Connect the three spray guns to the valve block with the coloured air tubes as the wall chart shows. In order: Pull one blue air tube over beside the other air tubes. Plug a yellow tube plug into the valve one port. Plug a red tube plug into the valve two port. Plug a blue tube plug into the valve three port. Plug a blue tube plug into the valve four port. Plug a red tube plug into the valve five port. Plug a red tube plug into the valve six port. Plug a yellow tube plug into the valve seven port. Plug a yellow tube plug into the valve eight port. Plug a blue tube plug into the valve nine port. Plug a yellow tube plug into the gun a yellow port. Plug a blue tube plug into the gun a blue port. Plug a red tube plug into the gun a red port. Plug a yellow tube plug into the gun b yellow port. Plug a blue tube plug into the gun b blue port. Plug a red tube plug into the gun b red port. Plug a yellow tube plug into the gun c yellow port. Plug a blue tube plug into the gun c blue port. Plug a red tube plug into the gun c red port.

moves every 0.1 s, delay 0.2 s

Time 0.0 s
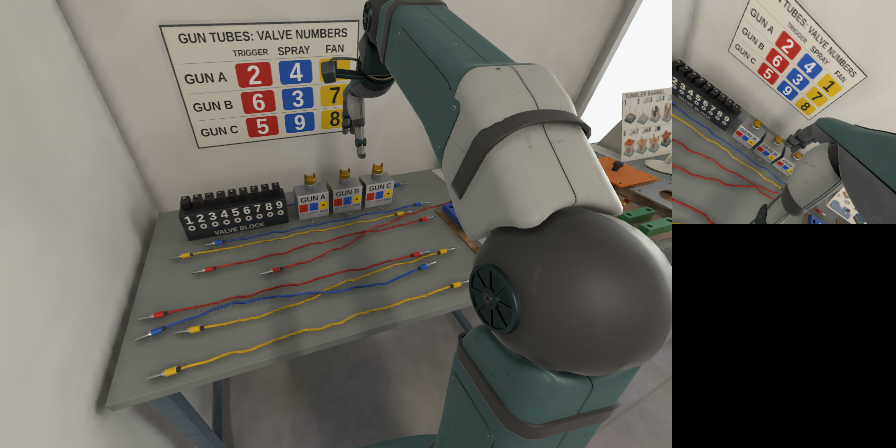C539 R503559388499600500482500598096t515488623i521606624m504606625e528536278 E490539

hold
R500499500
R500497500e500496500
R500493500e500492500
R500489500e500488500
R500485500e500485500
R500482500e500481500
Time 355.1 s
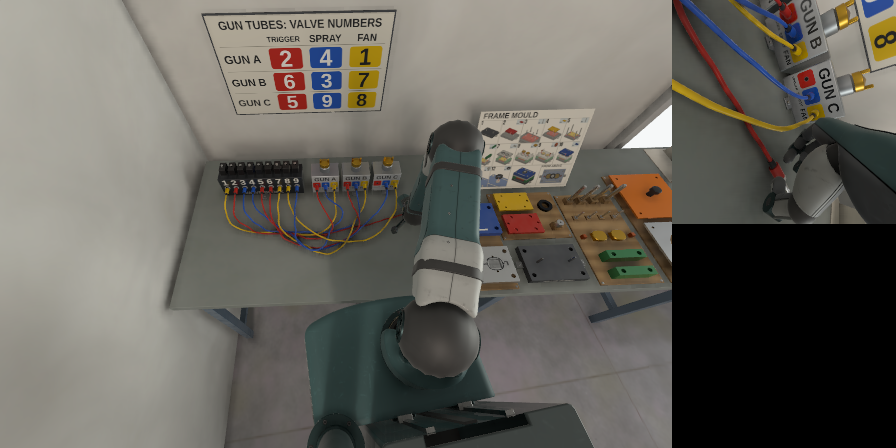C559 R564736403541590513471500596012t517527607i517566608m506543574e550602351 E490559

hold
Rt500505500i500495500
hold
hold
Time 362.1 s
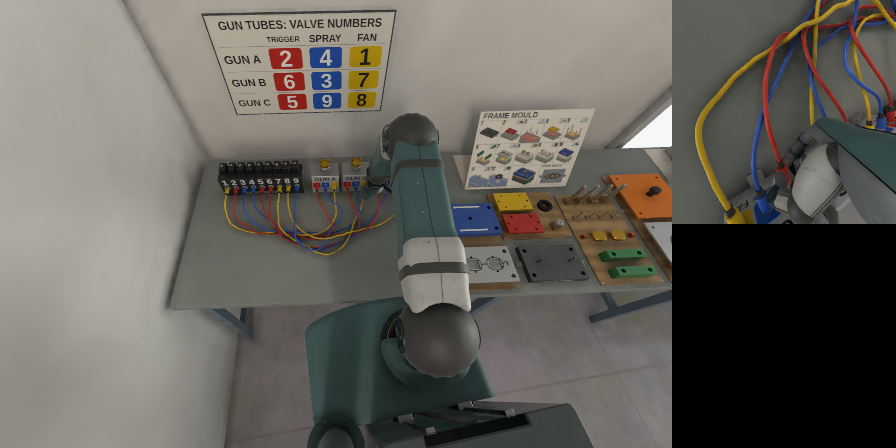C559 R535726423553563557427568492002t518534607i521557608m506545562e528597353 E490559

Ri498486491
Rt502519489i504483489
Rt503523485i505479485
R501499502
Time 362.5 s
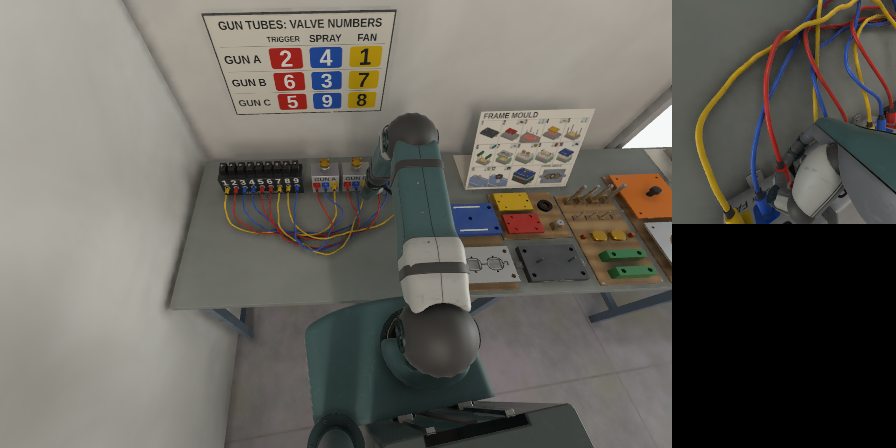C559 R535726423553563557428568492002t518534607i519557608m506545562e528597353 E490559

R501499505
R500499508t502523485
R500499510
R500498512
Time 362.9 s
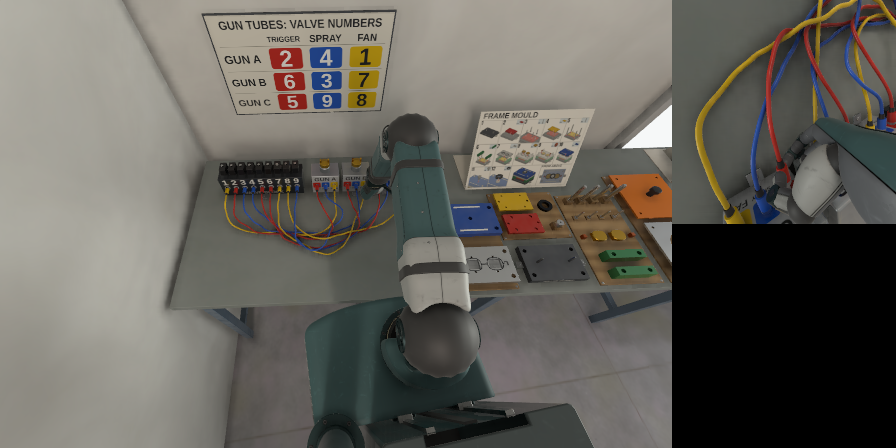C559 R535726424553563557428568492002t519534607i518557608m506545562e528597353 E490559

R501498511
R501499508
hold
R501499506
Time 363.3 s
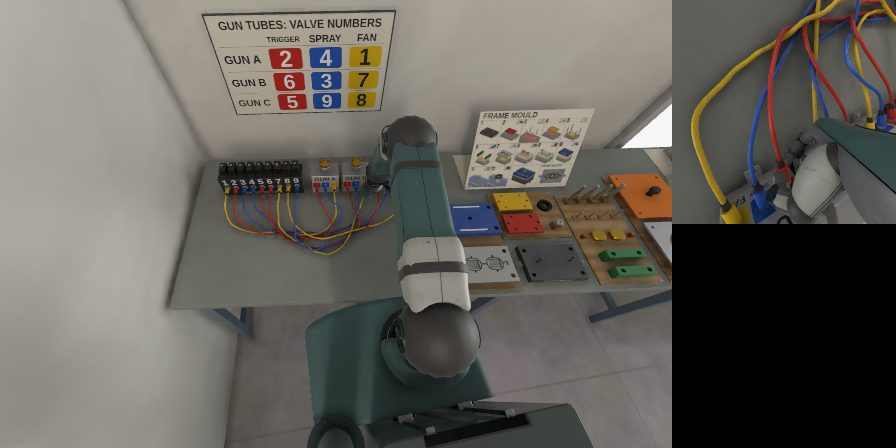C559 R535726426553563557428569491002t519534607i519557608m506544562e528598354 E490559

R501499505m500501501
R501499502t501517490i503485490m500501503
R501499499t500506496i501496496m500499509
R501499498t499499499i500504499m500499511
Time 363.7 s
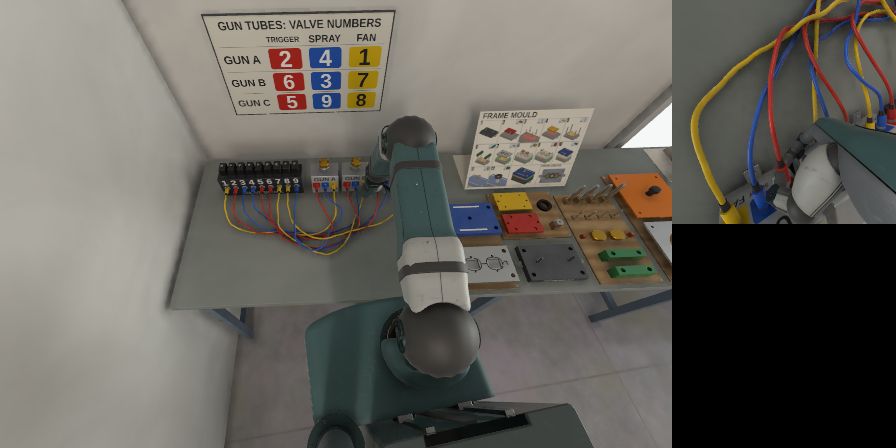C559 R534726426553563557428569491002t519534607i519557609m506545562e527598353 E490559

R501500498500500500500t499498499i499505499m500500508
R501501497502495498500t499497500i499504500m500502507
R501502494504491495500i499503500m500502507
R502503492505489494500t500499500m500503508
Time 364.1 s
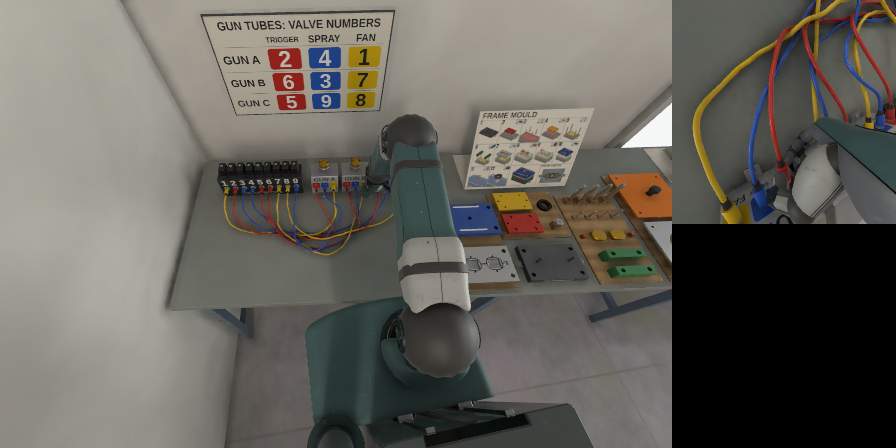C559 R534726425552561560429569491003t518532606i518561608m506541568e527597353 E490559

R503503492506489494500i499502500
R504503491506489494500t500501500m500504505
R505503490505490494500t500505500i500496500m499503503
R504502493503494496500m499502501
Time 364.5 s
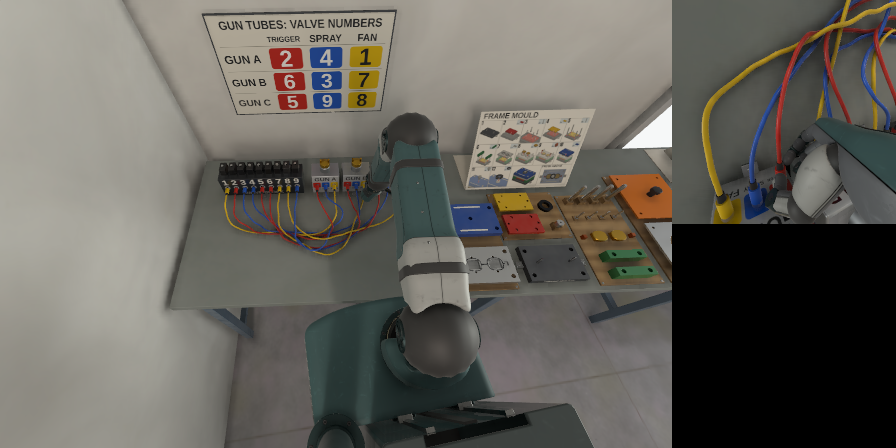C559 R534726423546552572436576487006t518531606i518564608m507542574e528596353 E490559

R504501497t500502500i501495500m500500499
Rt500498500i501495500
Ri501495500m500500499
Rt500499500i500499500
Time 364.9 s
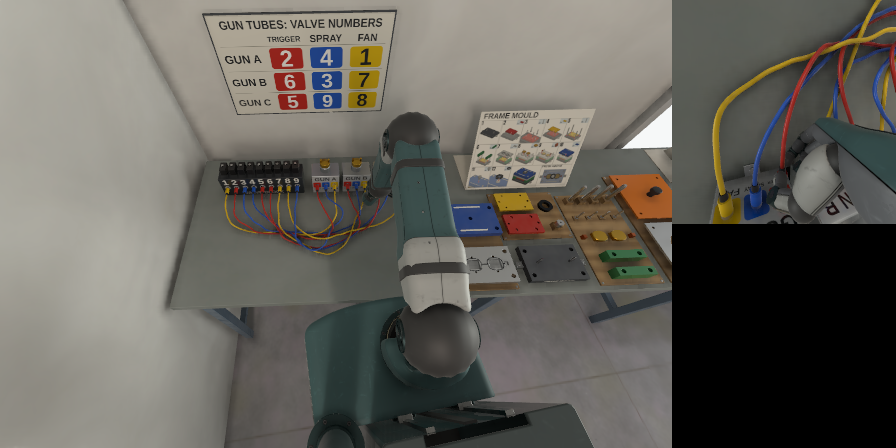C559 R535726422544549575439578485002t517534607i519558608m506543575e528596353 E490559

Rt501508496i501494496m500500498
Rt501515492i502488492m500500497
Rt502518490i503484490m500500497
R500501500t502518490i503484489m500500497
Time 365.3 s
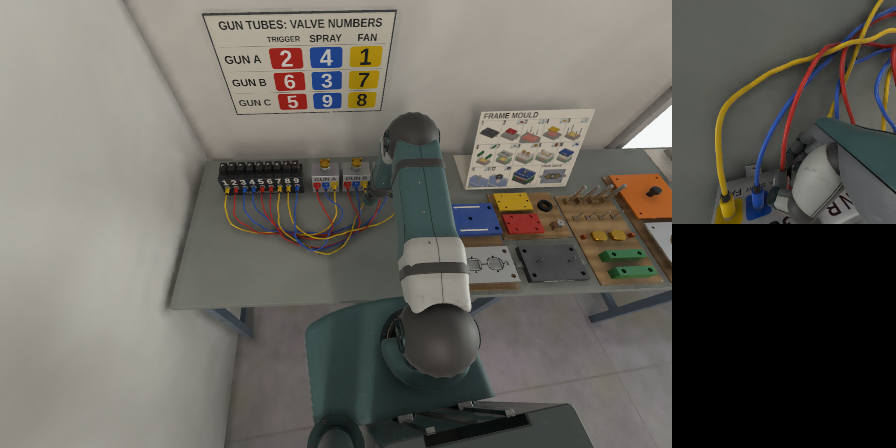C559 R536726422544548576439578485001t518534606i519556608m506543573e528596353 E490559

Rm500500497
Rt502519489i503483489m500500497
R499500502m500500497
R499500507m500500497
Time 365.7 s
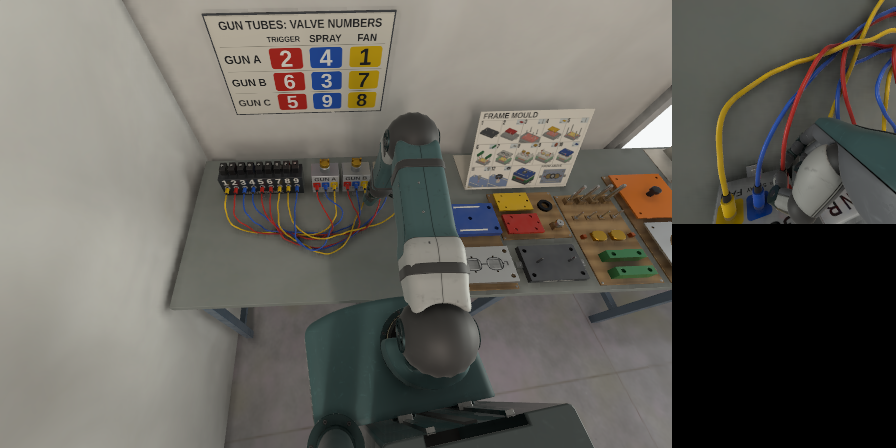C559 R536726422544548576439578485001t518534607i519556608m506544569e528596353 E490559

R499500513
R498500517m500500497
R499500517
R498497519t500515492i503487494m500501498
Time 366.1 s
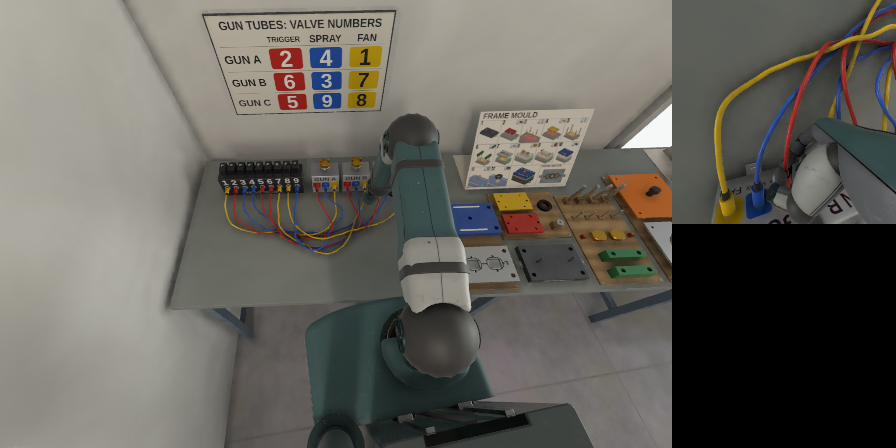C559 R535727424544549575439578485000t520538605i520553605m506544565e528598353 E490559

R498496521
hold
hold
hold
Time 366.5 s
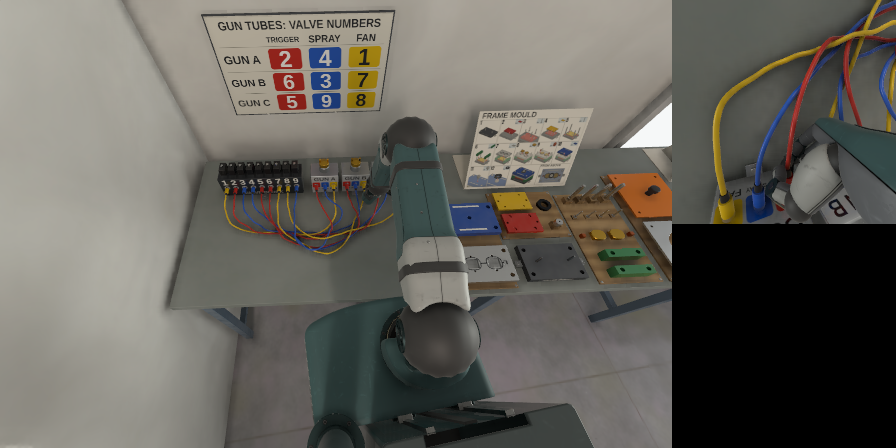C559 R534728425544550575439578484000t523540605i520549601m506544563e527600354 E490559

R502491519t497515490i502490497m500501499
R503490519t497516490i502489497
R503490520
Rt497516489
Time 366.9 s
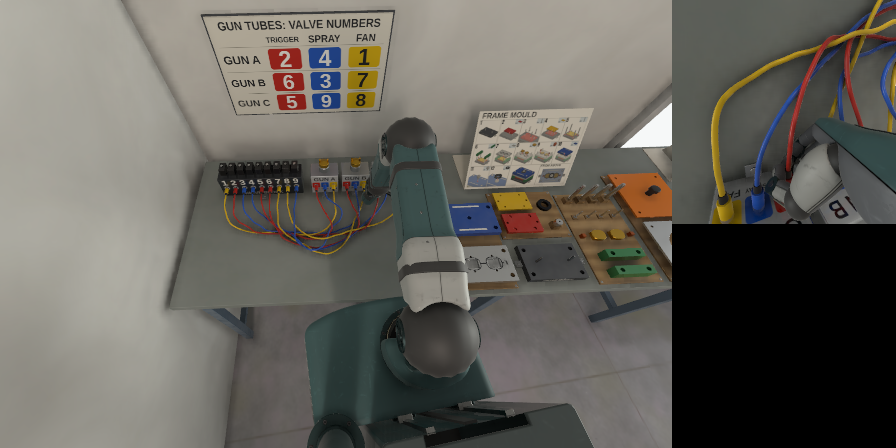C559 R534728425544550575439578484000t523540605i520549602m506545563e527599354 E490559

R502493520i502488496
R502495521
hold
hold
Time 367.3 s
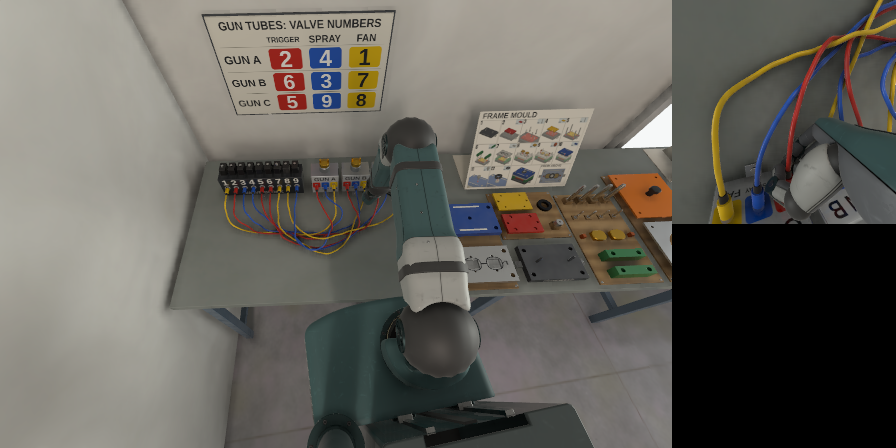C558 R535728426544549575439578484000t523539605i520549602m506545562e528600355 E490559

R503493520
hold
R503492520
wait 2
R503492521
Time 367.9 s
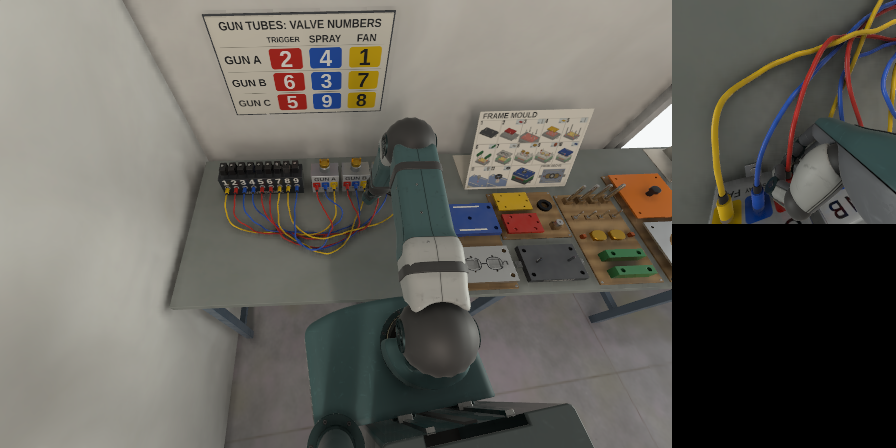C559 R535728425544549575439578484000t523540605i520550602m506545562e528599354 E490559

R504491521
hold
hold
R503493521
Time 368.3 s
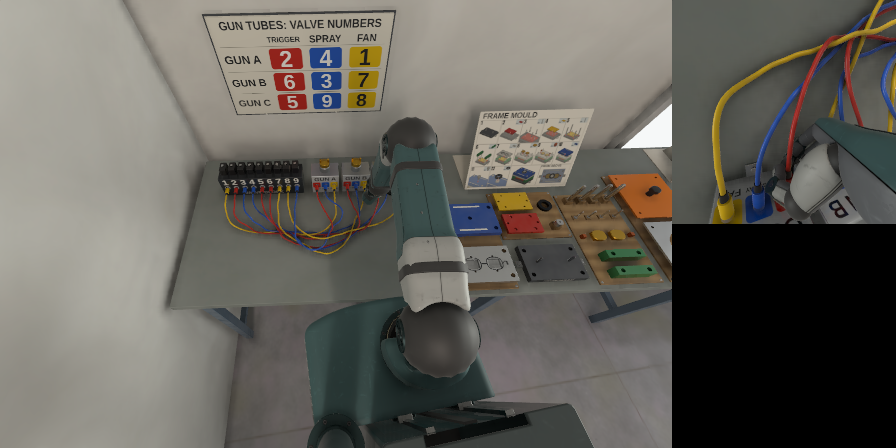C559 R535728425544549575440578484000t523540605i520550602m506545562e528599354 E490559

R503495521
R503495521
hold
R502493519501500500500t498514491i503487493
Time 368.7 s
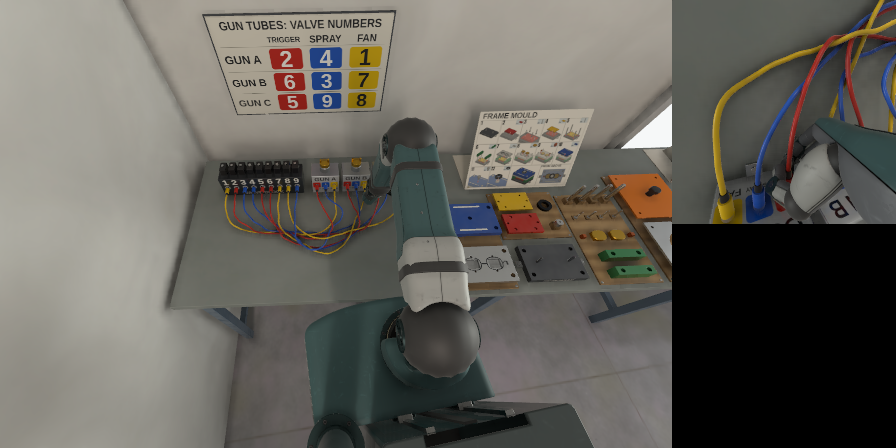C558 R536728426544549575440578485000t523542603i520549604m506545562e528600355 E490559

hold
R501493517
hold
Rt496515490i503485491
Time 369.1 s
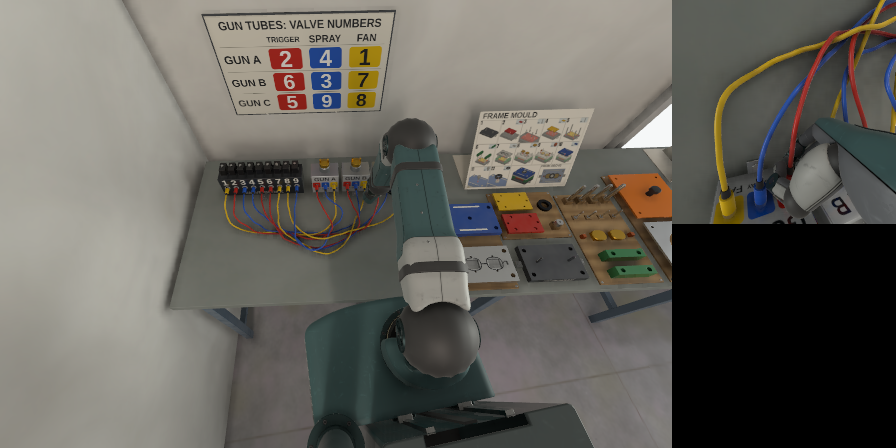C559 R536728427544548576440578485000t525543604i520550605m506545562e528600354 E490559

hold
hold
R499493503t496513490i503487491m500499501
R497493500t494504496i501496497m500498504
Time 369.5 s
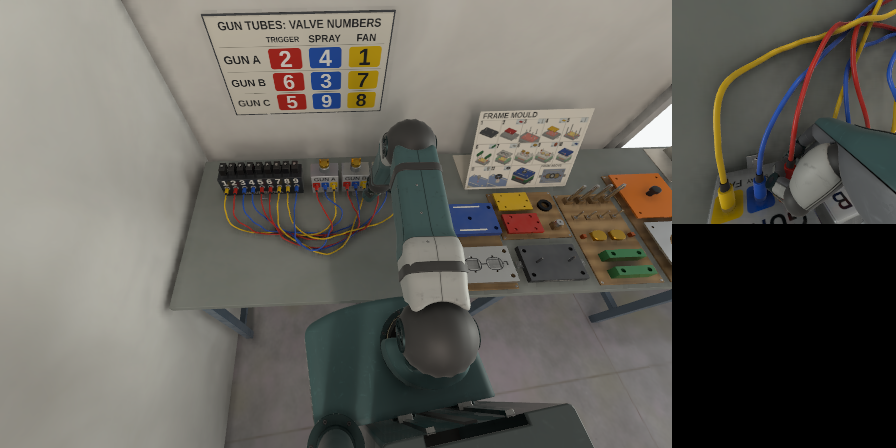C559 R535728428544549576440578484000t525543605i520550606m506545562e528601354 E490559

R498493500t494493502i499508501m500500506
R498493499t493490501i498512501m500499507
R499493496t492489500i498512501m500500508
R500495491t491492498i498507501
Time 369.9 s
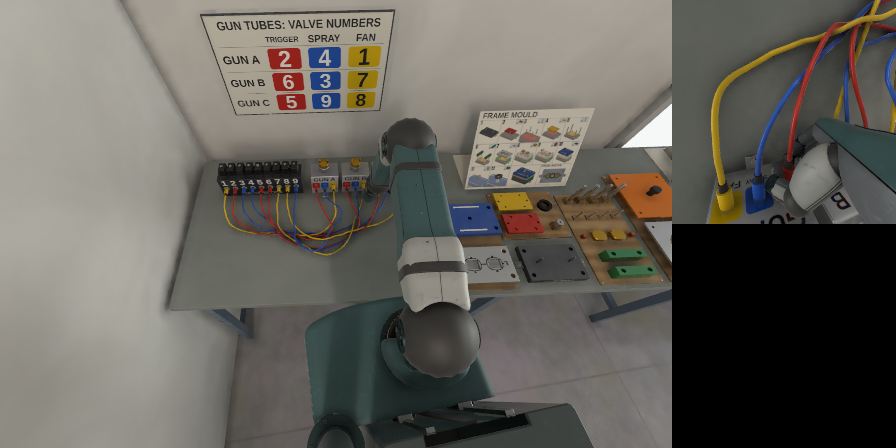C559 R534727427544548576439578485000t525537608i519557607m506544568e527600353 E490559

R501498488t493497498i499501501m500501506
R502499488t498503499i500495500
R503500491t501504500m500501502
Rt503504500i501494499m500501500
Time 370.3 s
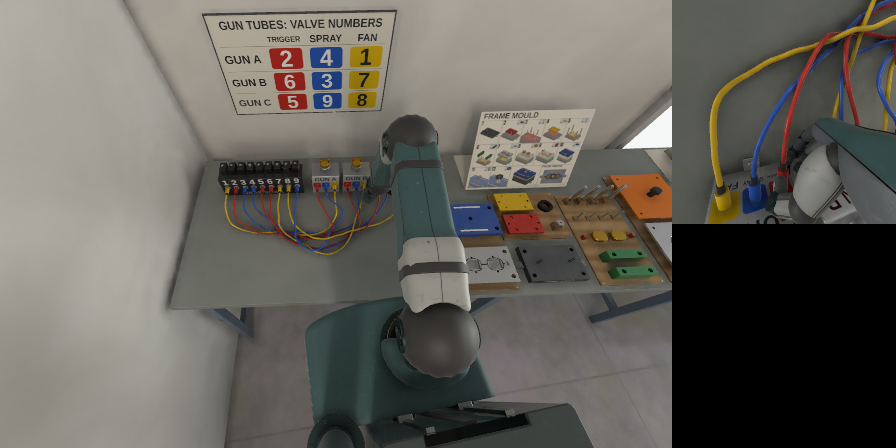C559 R535726424544548576439578485007t515530606i518562608m507543575e528597353 E490559

Rt502503500i501495500m500500499
Rt501503500i501495500
Rt501502498i501496498
Rt501511494i502489493m500500497
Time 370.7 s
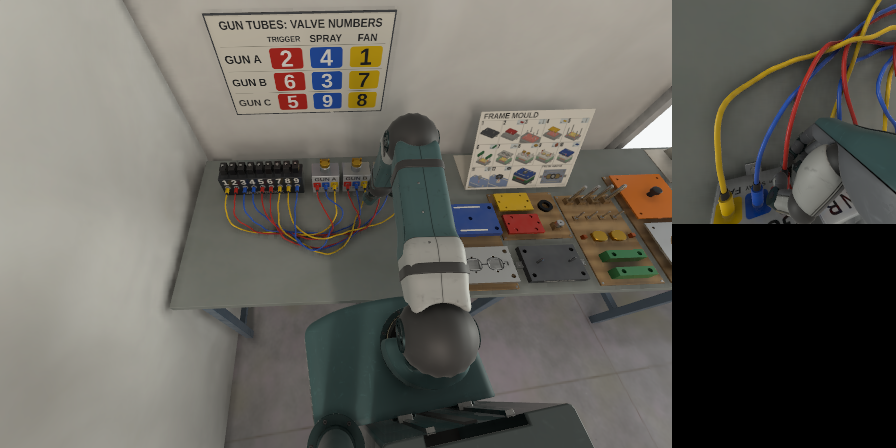C559 R536726423544548576440578485001t518534607i519556608m507544574e528597353 E490559

Rt502519489i503483488
Rt502521488i504482487m500500497
R499499500i503483488m500500497
R497498500i503484489m500500497
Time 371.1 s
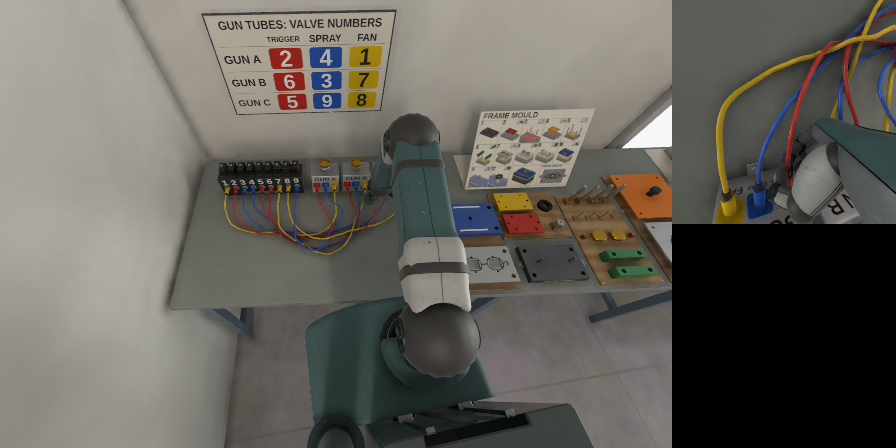C559 R536727423544548576439578485000t519539604i520551606m507544571e528597353 E490559

R496497504t501517490i503485490m500500497
R496497510t501518489i503484489m500500497
R496497513t502519488i504483488m500500497
R497496516m500500497
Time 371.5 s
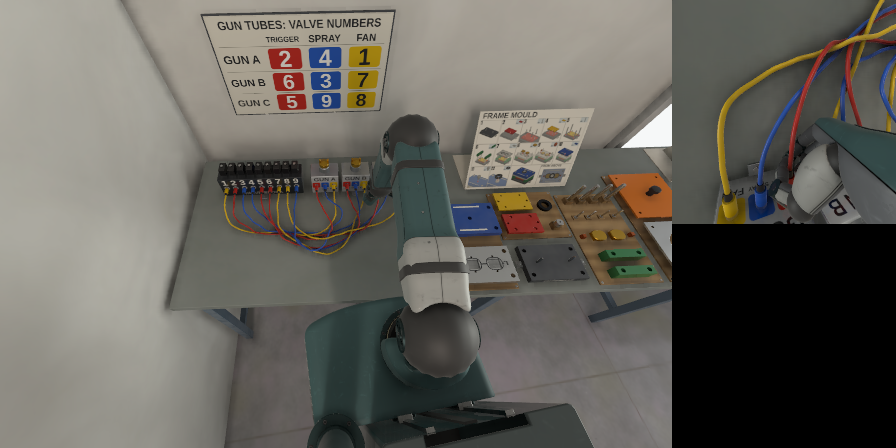C559 R535727424544549575439578485000t519540605i520549606m507544568e528598353 E490559

R497496519i504483487m500500497
R497496521t501520487
Rm500501498
R498495522
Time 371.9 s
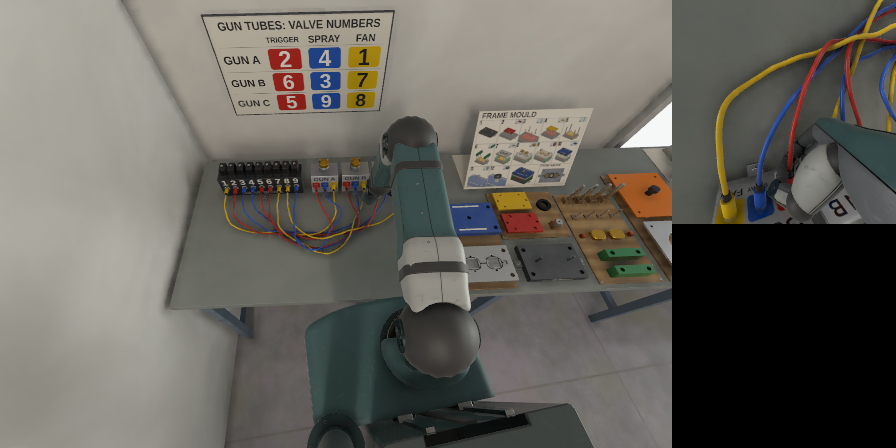C558 R534727425544549575439578484000t520539605i520548606m507544564e527599355 E490559

hold
hold
hold
R499494510t500519490i503487490m500500501
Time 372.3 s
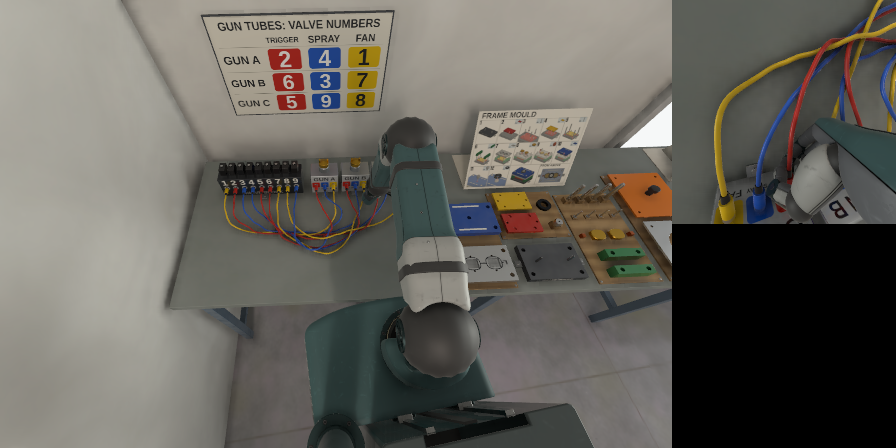C558 R534728425544550575439578484000t521539605i520548606m507545563e527599355 E490559

R499494501t498509495i501497496m500498503
R499495500t497498500i499509501m500500506
Rt496493502i498514502m500499507
R499495501t496493501i498514501m499500506
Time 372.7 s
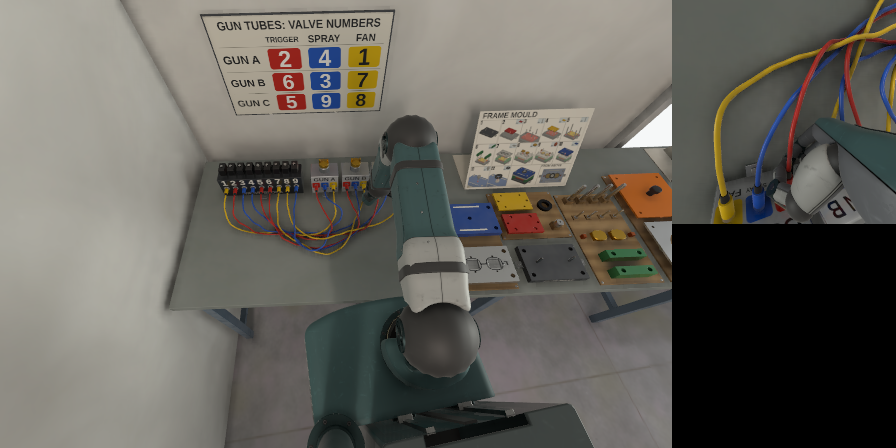C559 R534727423544548576439578485000t521538606i520550606m507543566e527598352 E490559

R502498501t494496500m499500504
R505500501t495499498i500502500m499501505
Rm500501506
R503499499t499501499m500501505
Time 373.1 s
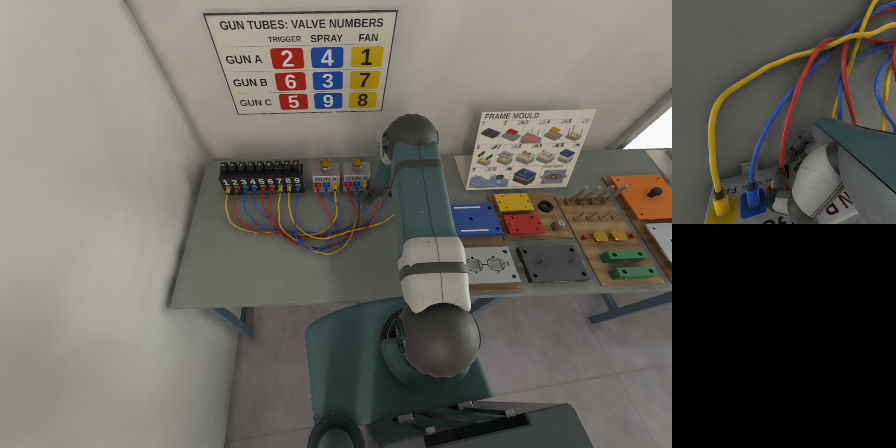C559 R535726423544548576440578485008t517530607i518563608m506543573e528597353 E490559

Rt501504500i500495500m500500502
R501500500m500500498
Rt501504500i500495500
Rt501503500i501495500
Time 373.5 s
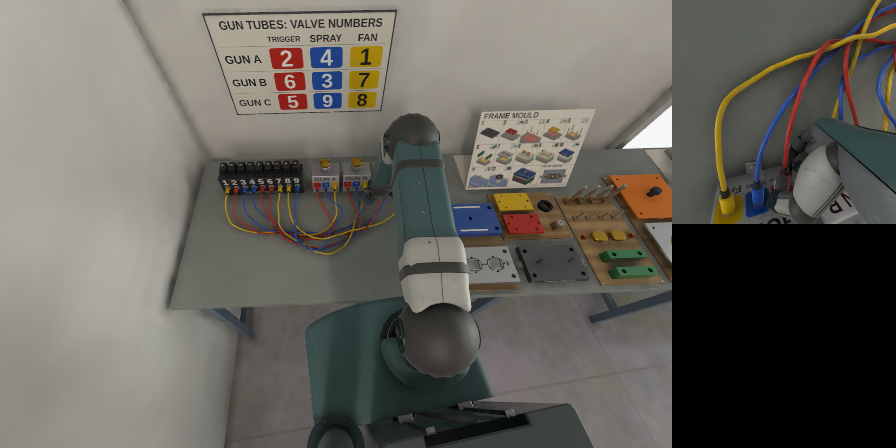C559 R536726423544548576440578485003t516533606i518560608m506543576e528597353 E490559

R499500500i500499500
Rt501501499i501496498
Rt501510494i502488493m500500497
Rt502518489i504481487
Rt503520487i505480486m500500497
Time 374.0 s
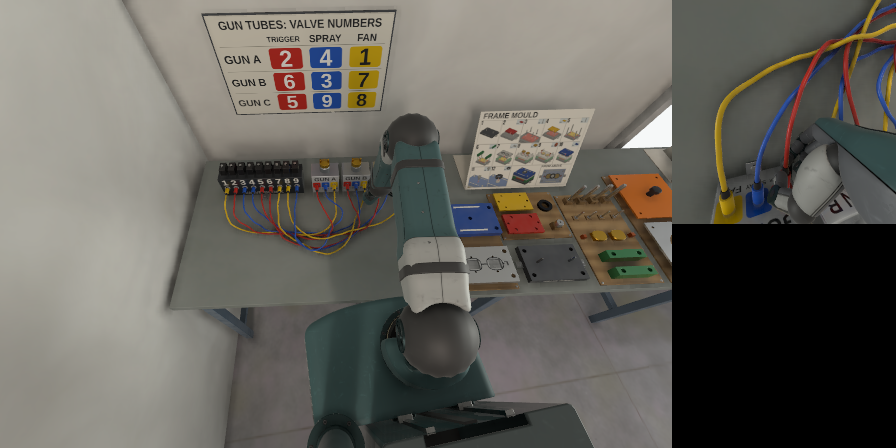C559 R535726423544548576440578485001t518535606i518557608m506544574e528597353 E490559

R498498501t501519488i504481486m500500497
Rt501516491i503485489m500500497
R496497504m500500497
R497497509t501517489i503484488m500500497
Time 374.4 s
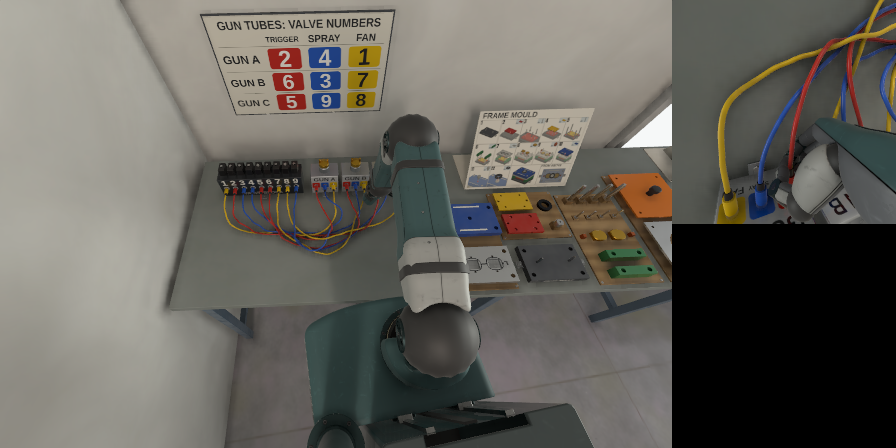C559 R535727423544549576439578485000t520540604i520550606m506543569e528597353 E490559

R497497513t501518489m500500497
R497497516i504484488m500500497
R497496519m500500497
R497496521m500501498
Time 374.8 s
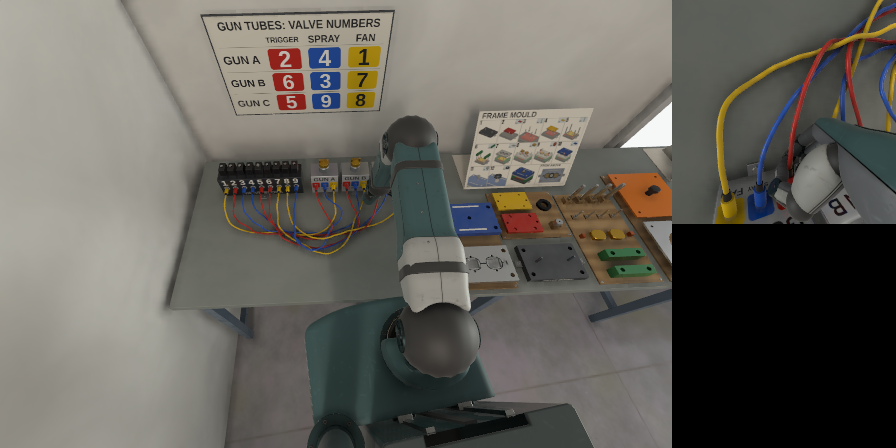C558 R535727425544549575439578484000t520540604i520549606m506544565e527599354 E490559

Ri504484488m500501498
R497494521m500501499
hold
hold
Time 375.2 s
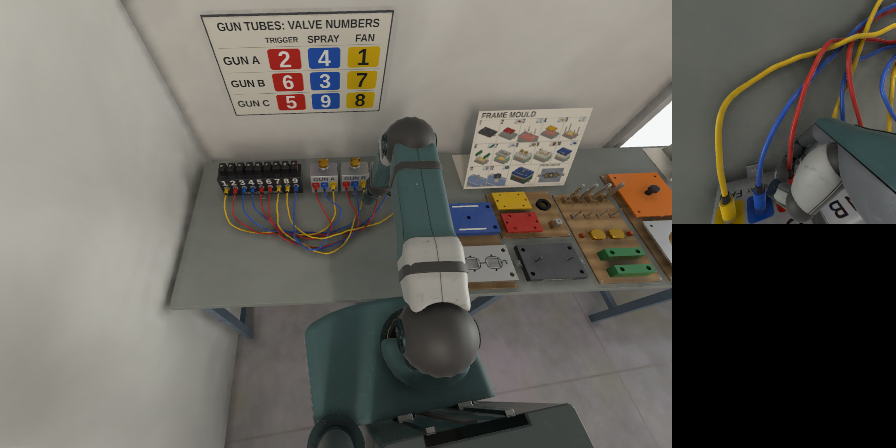C558 R534728425544550575439578484000t521539604i520548606m506545563e526599355 E490559

R500492522t501521488i504484487
R501491522t501522487i504484486
hold
R501492523
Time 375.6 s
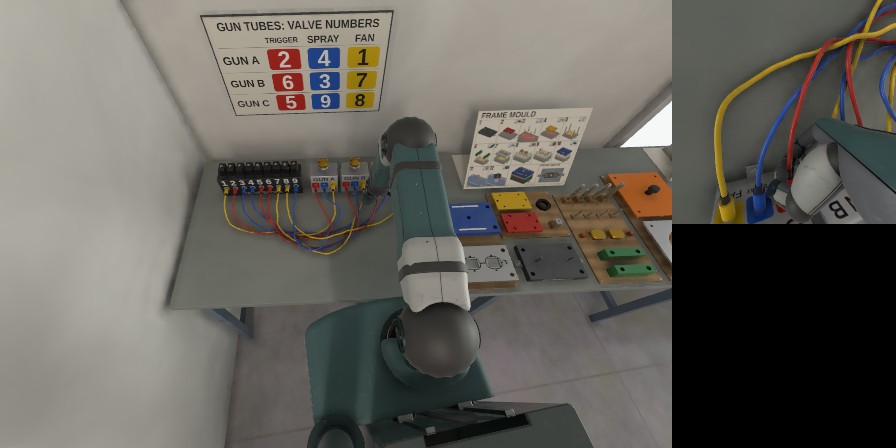C558 R534728425544550575439578484000t521539604i520548606m506545563e527599355 E490559

R501494523
R501496523t501522487
hold
hold
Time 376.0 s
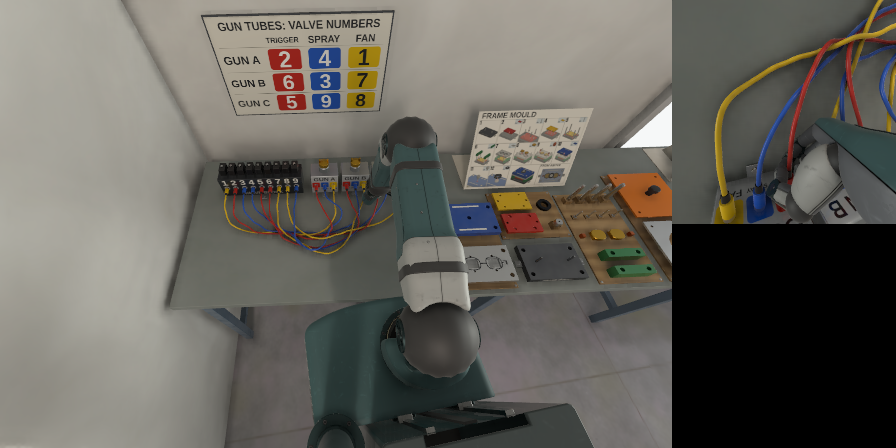C558 R534728425544550575439578484000t521539604i520548606m506545563e527599355 E490559

hold
R501494523
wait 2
R502492523t501523486i504483485
R504491524t501524486
Ri504482484
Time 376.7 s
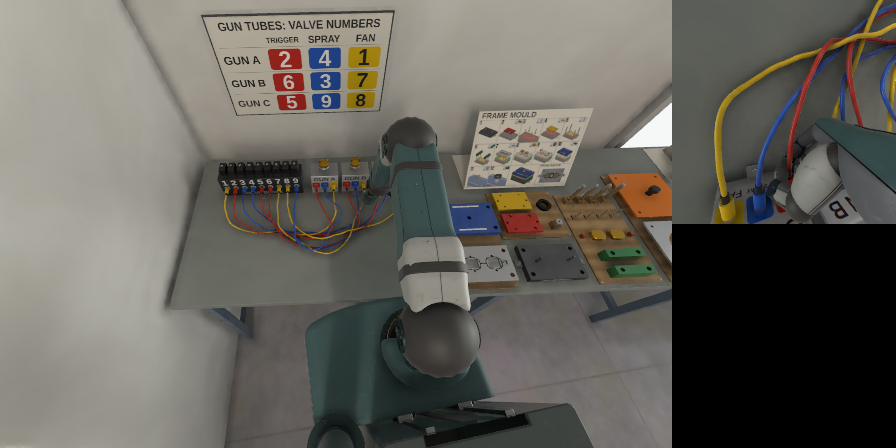C558 R534728425544550575439578484000t521539604i520548606m506545563e527599355 E490559

hold
R503495524
R503497524
R503497524
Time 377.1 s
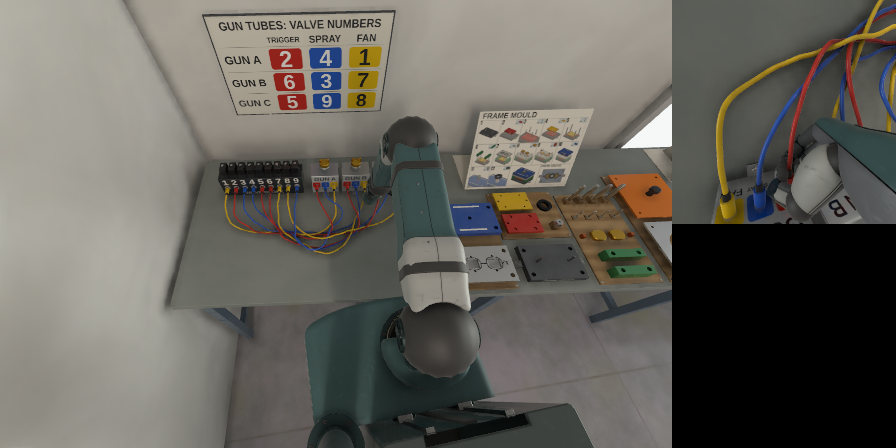C558 R535727425544549575440578484000t521540604i520549606m506545563e528599355 E490559

hold
R503496516t501523484i505480483
R502495513t501524484i505480482
R502495513
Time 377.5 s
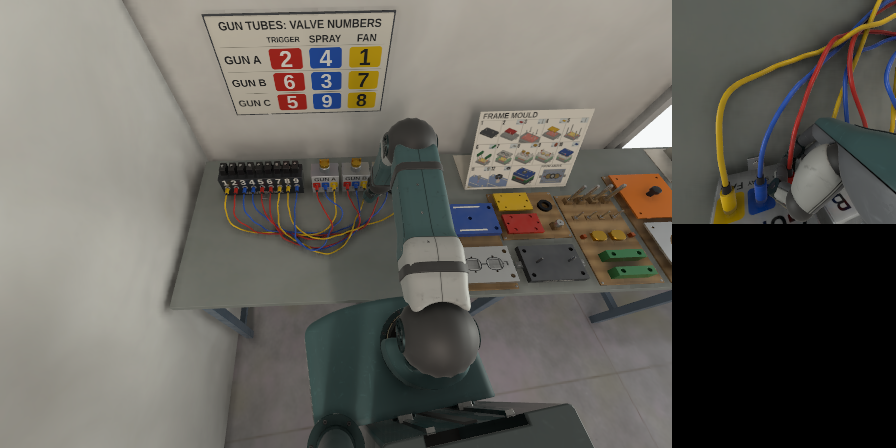C559 R536727427544549575440578484000t521540605i520549607m506545563e528600354 E490559

hold
hold
R502495515
hold
R500496510
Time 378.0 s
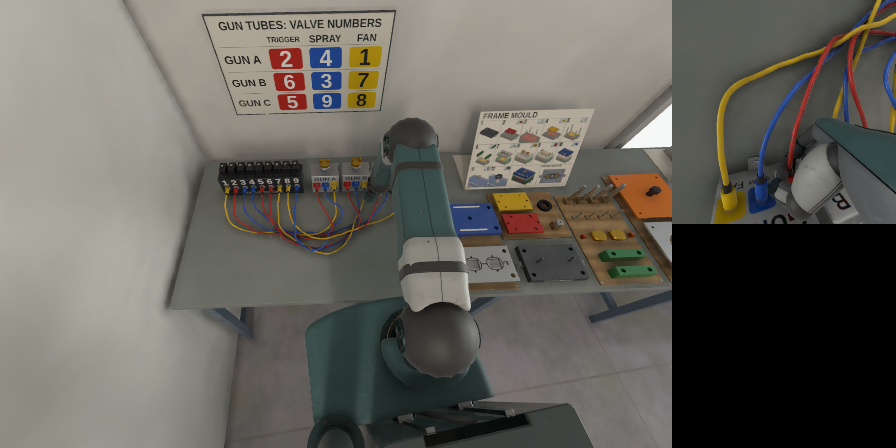C559 R536727427544549575440578484000t520541605i520549607m506545563e528600354 E490559

R498496505
R497496500
R496496496t501524483i505479481
R496496496t502524482
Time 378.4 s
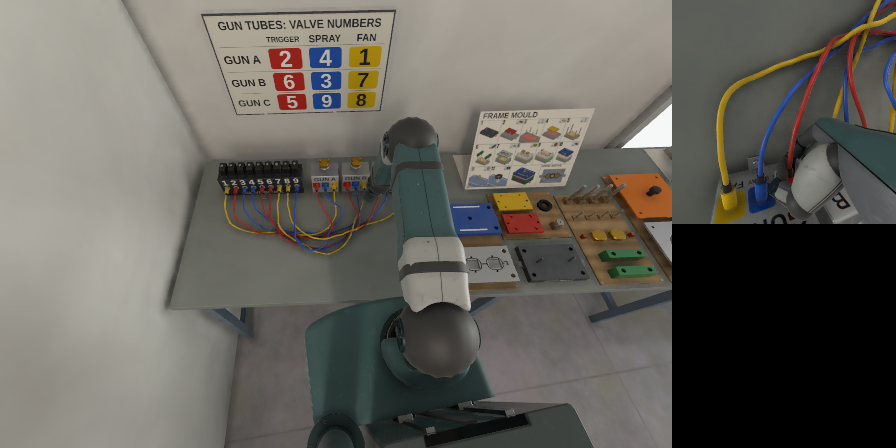C559 R535727426544548576440578485000t520541606i520549608m506545563e528599353 E490559

Ri506479479
Rt502525481
hold
Rt502524481
R497497498t500517488i503486486m500500502
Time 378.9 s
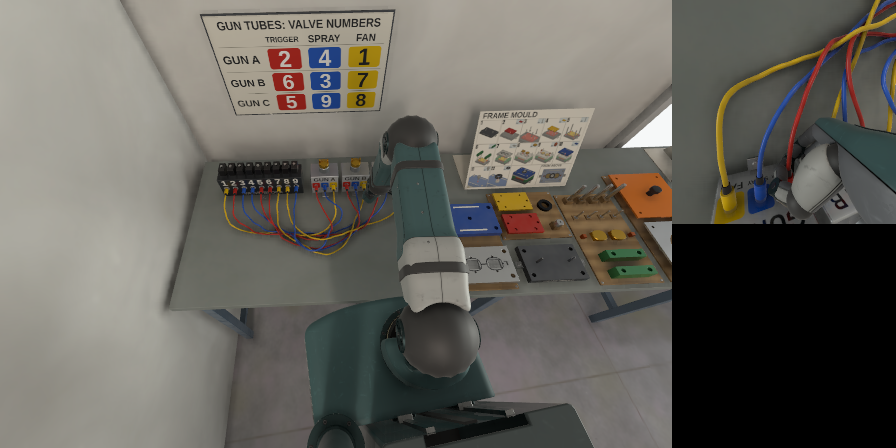C559 R535727425544548576439578485000t520541607i519549609m506545563e528598353 E490559

R497497499t498501496i500503495m500499504
Rt497489500i498516499m500499509
Rt497486501i498518499m500499506
Rt496487501i498515501m500500505
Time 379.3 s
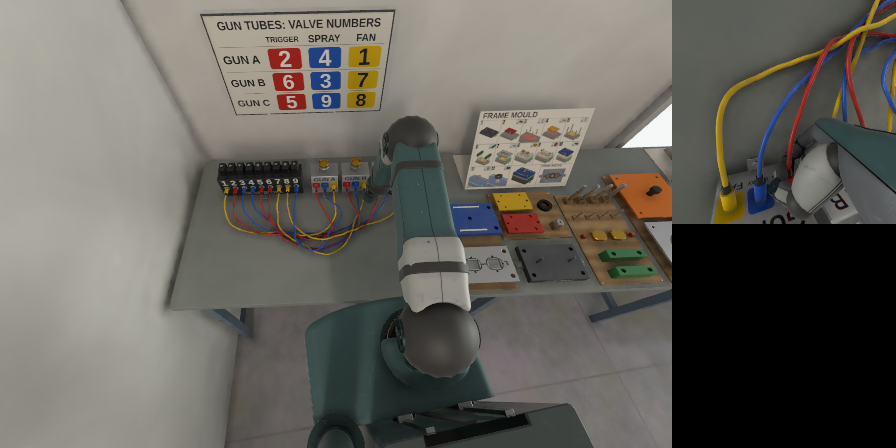C559 R535727426544549576439578485000t521540606i519551607m506544566e527599353 E490559

Rt497493500i499505501m500500505
R503500499t499499499m500501507
Rt500502499i500498500m500502507
hold
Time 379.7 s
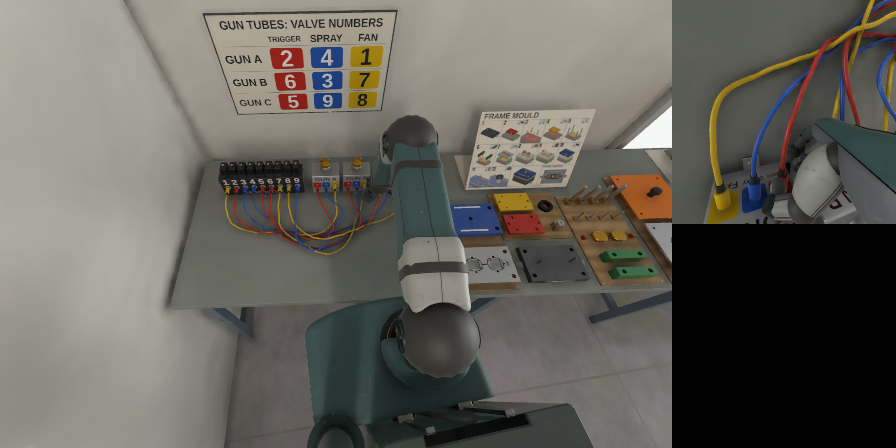C559 R535726426544548576439578485015t517525607i517568608m506543573e528598353 E490559

hold
R494493494500500501500
R489484487499501502500t500501500
R488474478498508506500
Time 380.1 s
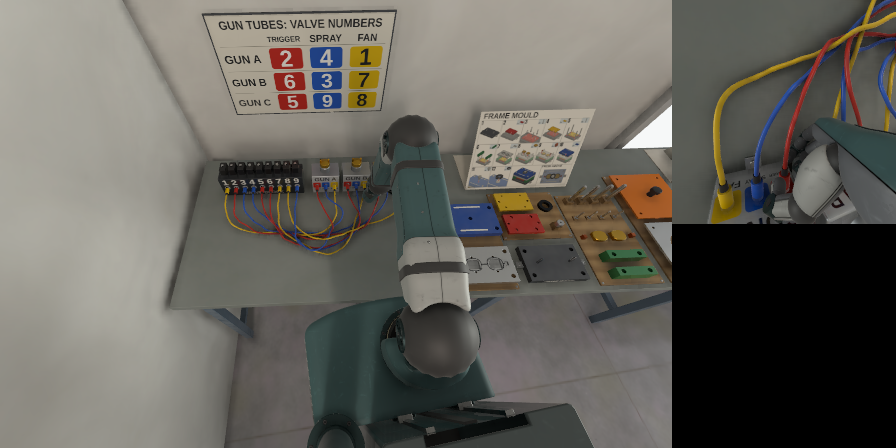C559 R535726426544548576439578485013t517527606i517566608m506544578e528597353 E490559

R491469472497517511500m500501500
R498472471497523513500m500500499
R507479473497526513500m500500498
R515486476497527513500m500500498
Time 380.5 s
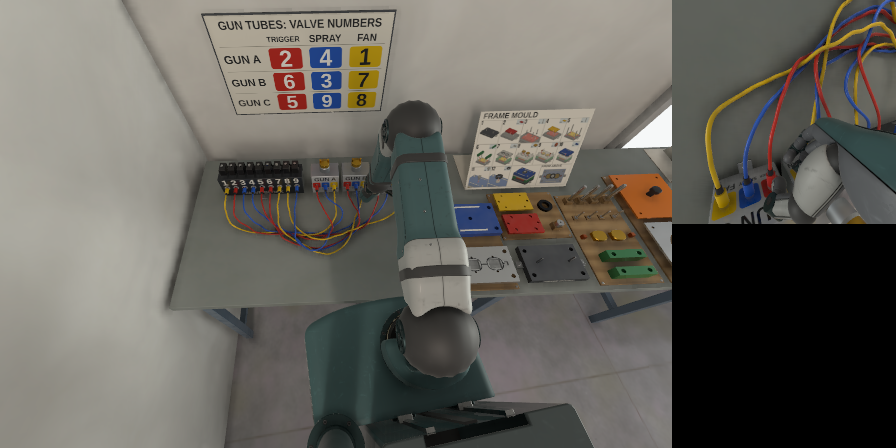C559 R532716416550555567430571494012t517528606i517566608m506545578e527583349 E490559

R518489477497527512500m500500498
R519490476497527512500m500499498
R519490476497527512500
R519491477497527511500
